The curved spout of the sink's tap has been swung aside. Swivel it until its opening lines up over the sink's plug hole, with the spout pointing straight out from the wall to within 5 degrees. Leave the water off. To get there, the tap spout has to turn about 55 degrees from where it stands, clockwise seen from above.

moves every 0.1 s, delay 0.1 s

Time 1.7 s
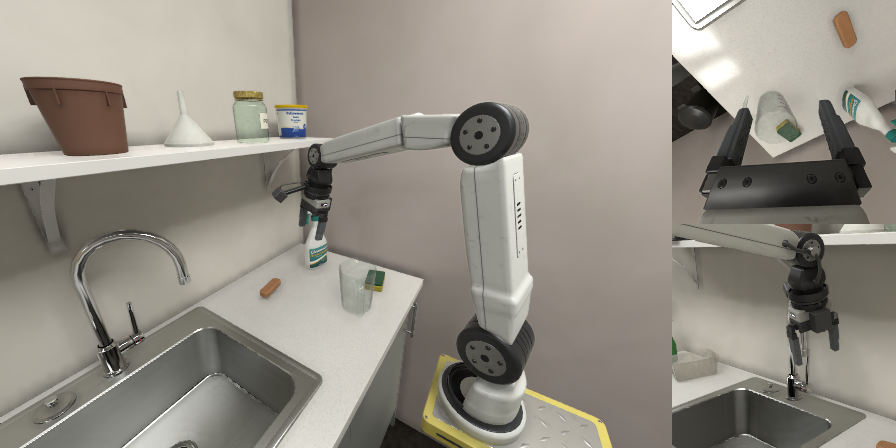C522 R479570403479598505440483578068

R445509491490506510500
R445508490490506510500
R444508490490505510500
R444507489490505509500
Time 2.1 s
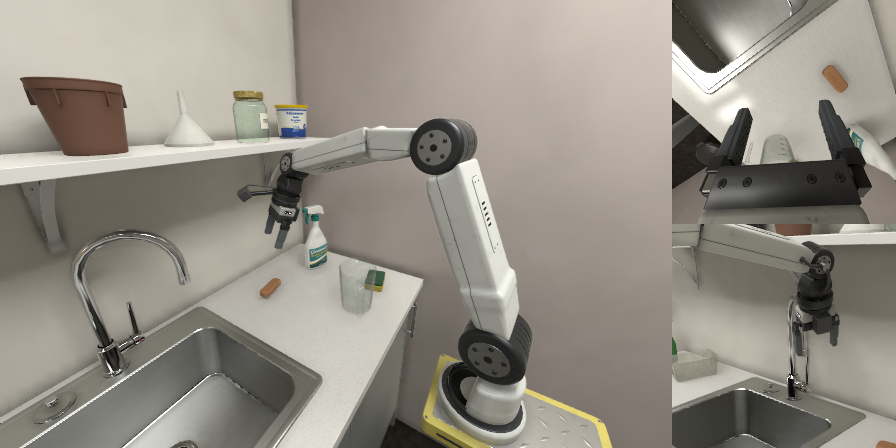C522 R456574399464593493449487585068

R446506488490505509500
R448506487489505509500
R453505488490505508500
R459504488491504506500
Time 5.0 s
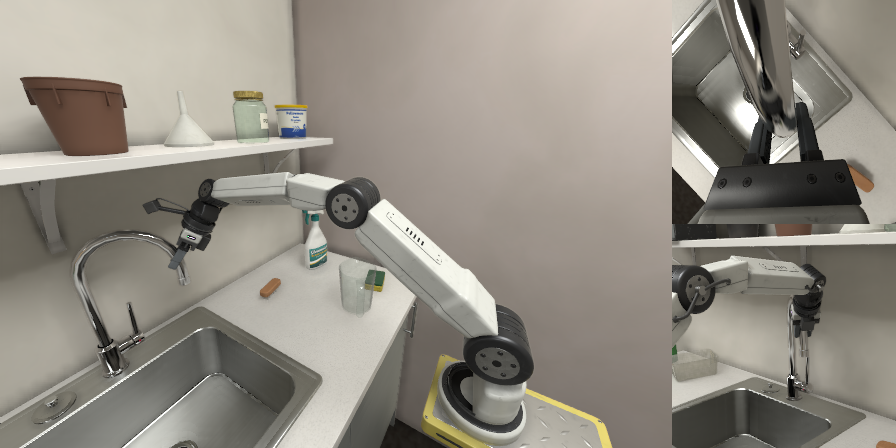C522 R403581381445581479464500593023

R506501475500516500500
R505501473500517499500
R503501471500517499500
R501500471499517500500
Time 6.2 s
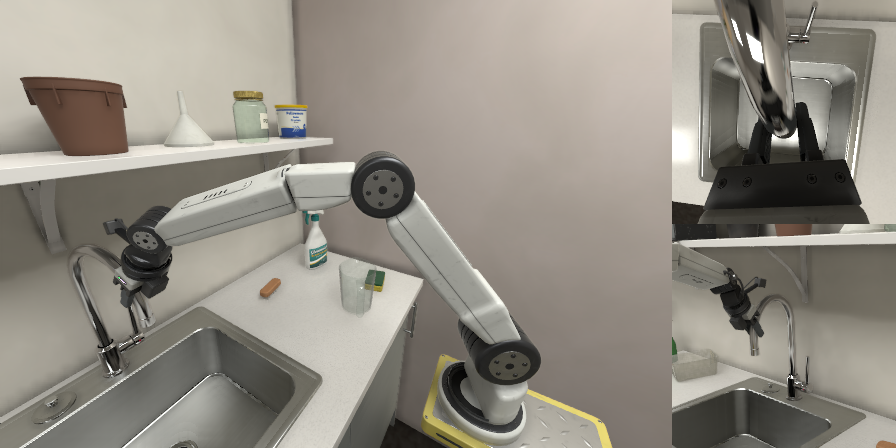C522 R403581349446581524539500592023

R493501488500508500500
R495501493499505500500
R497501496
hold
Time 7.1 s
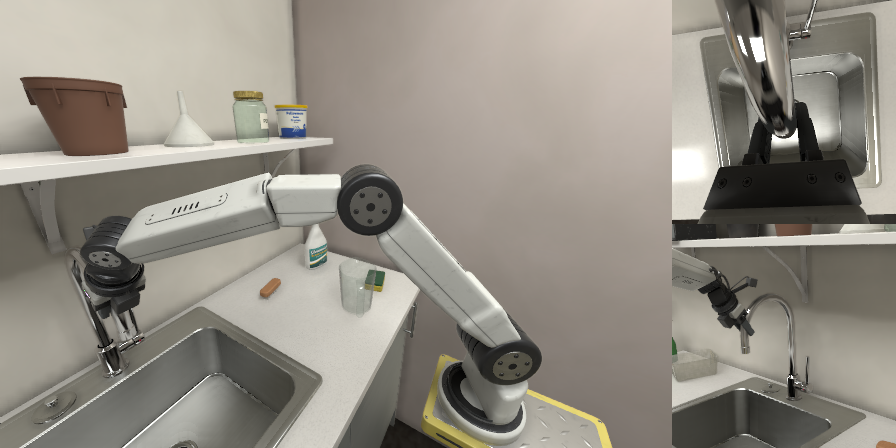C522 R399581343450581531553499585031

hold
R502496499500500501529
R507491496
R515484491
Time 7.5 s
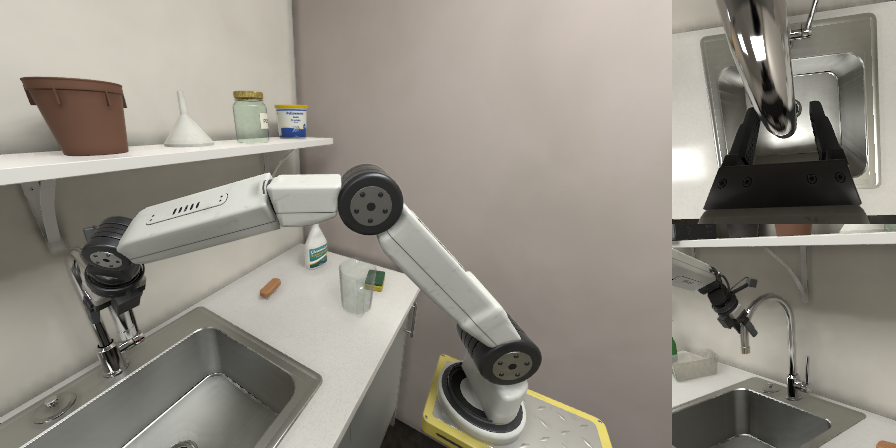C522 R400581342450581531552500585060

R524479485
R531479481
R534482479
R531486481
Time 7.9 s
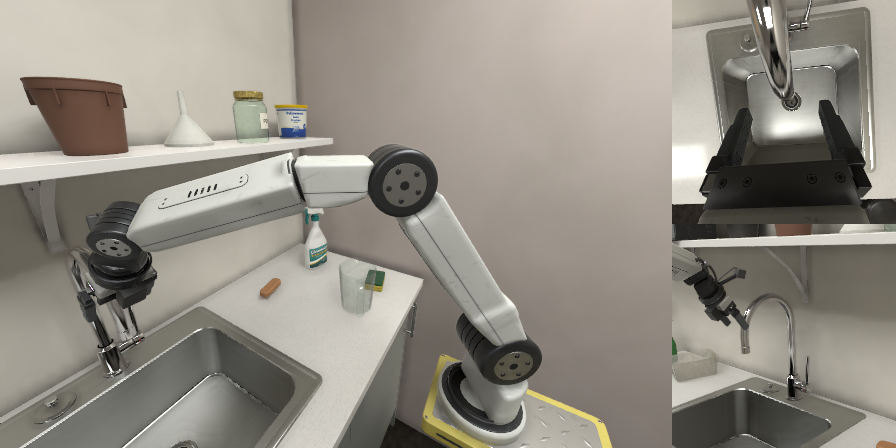C522 R409573337449580531552500585068

R524491486
R514495492
R506498497499500499500
hold
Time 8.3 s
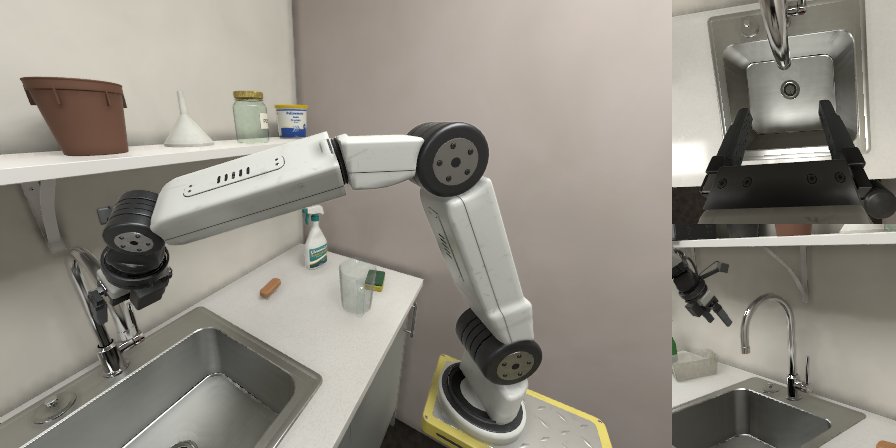C522 R419568331449580531552500585068

R500500500500500500500
hold
hold
hold
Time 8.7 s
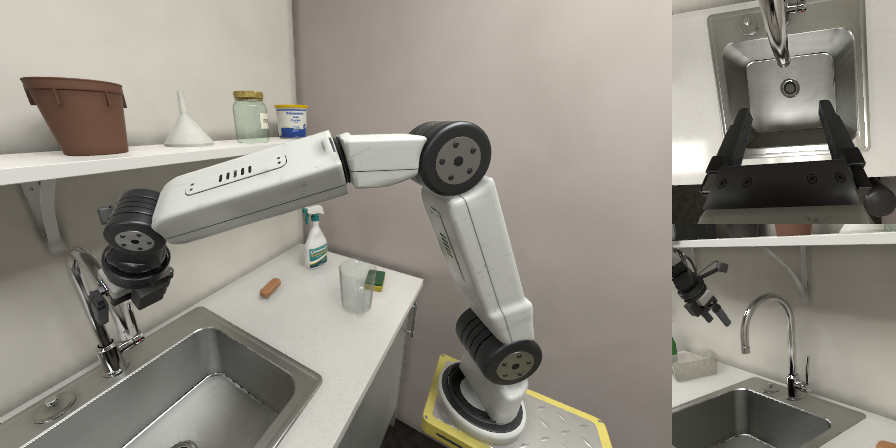C522 R420568330450581531552500585068

hold
hold
hold
hold
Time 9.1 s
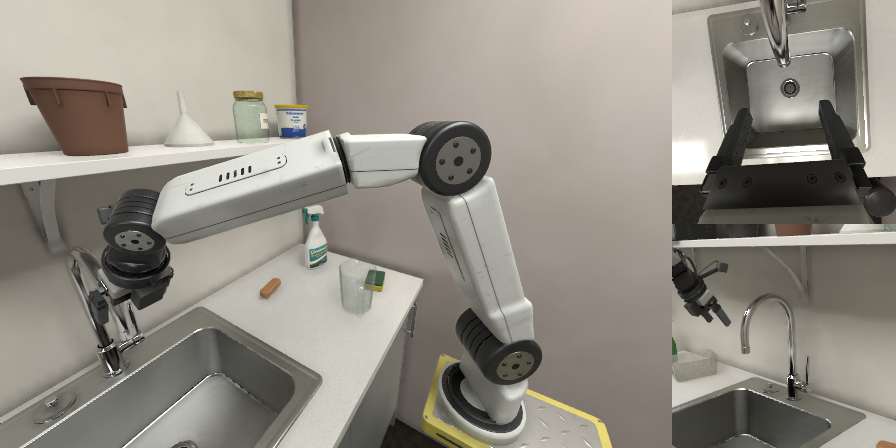C522 R420568330450581531552500585068

hold
hold
hold
hold
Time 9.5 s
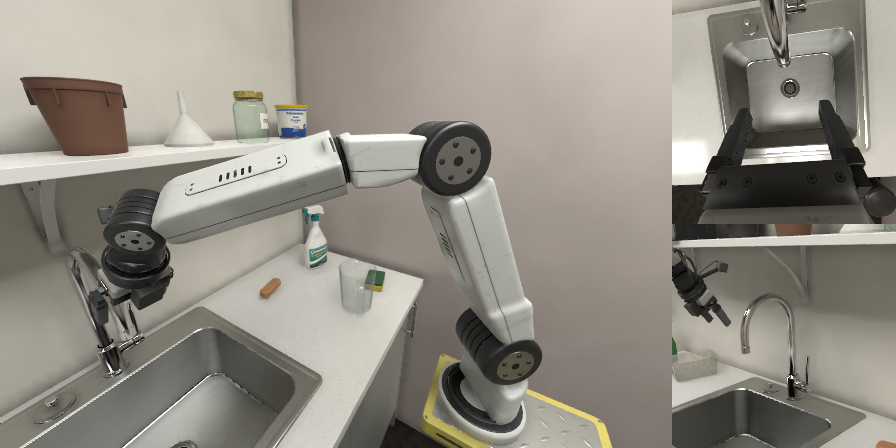C522 R420568330450581531552500585068

done
